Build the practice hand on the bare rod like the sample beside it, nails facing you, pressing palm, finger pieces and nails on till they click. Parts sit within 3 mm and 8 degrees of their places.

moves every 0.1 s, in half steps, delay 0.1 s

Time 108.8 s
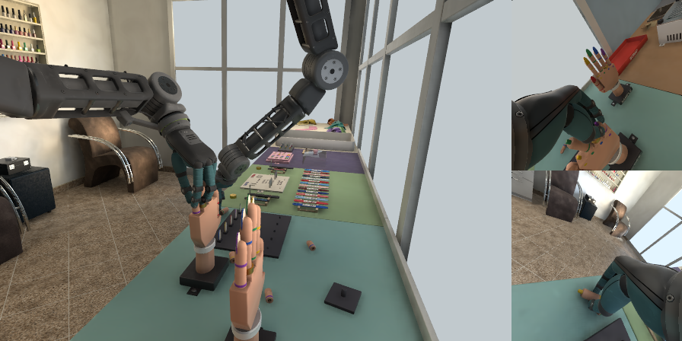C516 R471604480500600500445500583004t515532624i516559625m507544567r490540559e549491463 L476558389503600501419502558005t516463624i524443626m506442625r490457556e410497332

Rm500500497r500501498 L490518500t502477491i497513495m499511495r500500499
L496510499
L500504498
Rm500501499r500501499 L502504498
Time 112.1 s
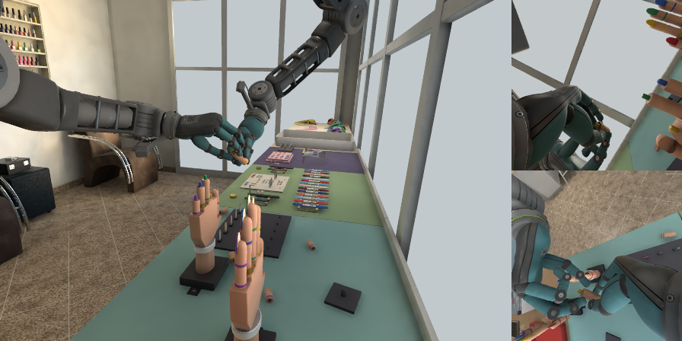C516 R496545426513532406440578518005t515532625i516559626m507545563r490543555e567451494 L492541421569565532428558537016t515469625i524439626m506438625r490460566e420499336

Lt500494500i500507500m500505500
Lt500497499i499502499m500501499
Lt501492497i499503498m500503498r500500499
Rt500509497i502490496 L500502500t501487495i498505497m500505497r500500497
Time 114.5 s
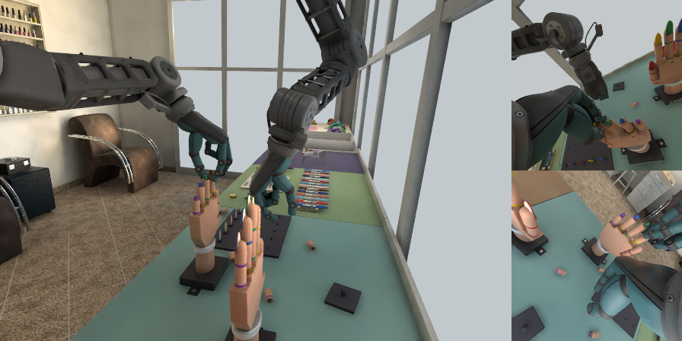C516 R520570397539591514408538511014t515526624i515567626m506543574r490540566e562482464 L481550406501600500400501496009t515466624i524443625m506441625r490458556e424496326

R493578436514466548500t500501500e461542432
R481586447509472541500e454542434
R474580473503482524500e454532446
R476564495500494508500e464520467
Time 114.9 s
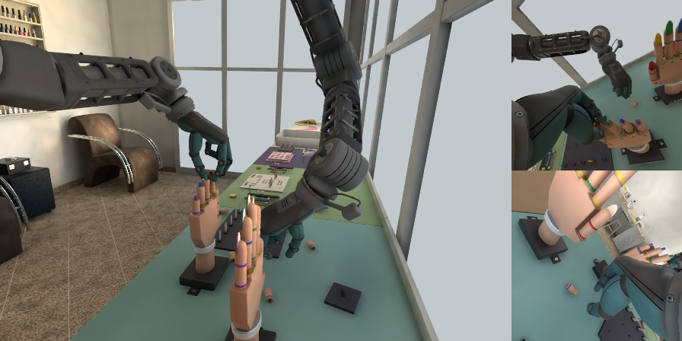C516 R517586383500595531401504488013t515527624i515567626m506543574r490540566e554492449 L481550406501600500400501496009t515466624i524443625m506441625r490458556e424496326

R487538505e478510484
R496516503e493506495
hold
R500500502
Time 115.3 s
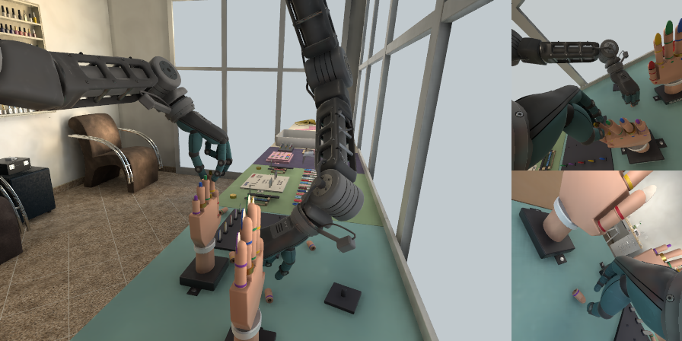C516 R513596382495595531401500486013t515527624i515567626m506543574r490540566e549494444 L481550406501600500400501496009t515466624i524443625m506441625r490458556e424496326

R500500500
R500510488502502500500 L498502498500500502500
R502524471502506500500 L497504496502500502500
R500534471500508500500 L497506495
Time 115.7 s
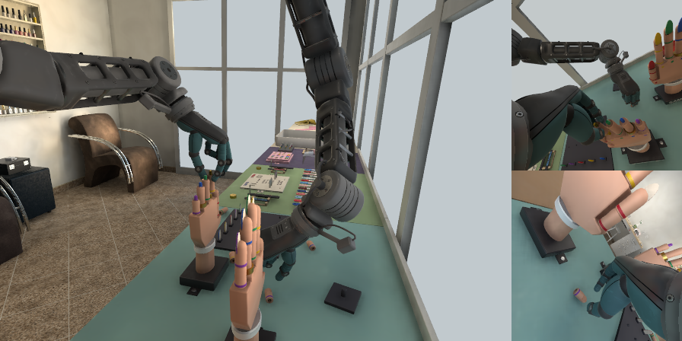C516 R514597382496595532401500486013t515527624i515567626m506543574r490540566e548495442 L481550406500600500400500496009t515466624i524443625m506441625r490458556e424496326

R500538488t500504500i500496500 L500508498
R500528500500502500500t500505500i500494500 L500508502
R500514502i500494500 L500508502
Rt499505500i500494500
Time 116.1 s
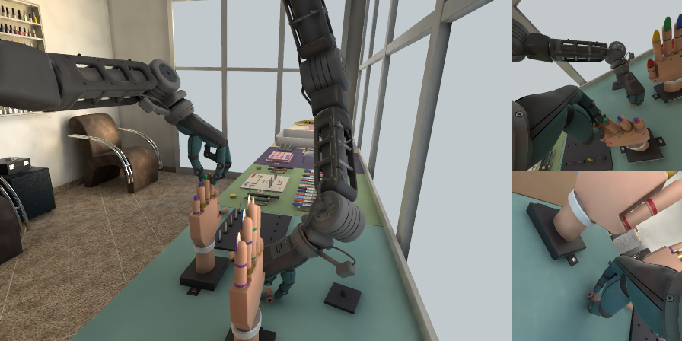C516 R514604378497595532400500490009t516530624i515564626m506543574r490540566e544496433 L481552406500600501400500496009t515466624i524443625m506441625r490458556e423496325

Rt500505500i501494500
Rt500505500i501493500
Rt500502499i501495498 L500504498
Rt501506498i502491497m500500499r500500499 Lt501486495m500507497r500499500
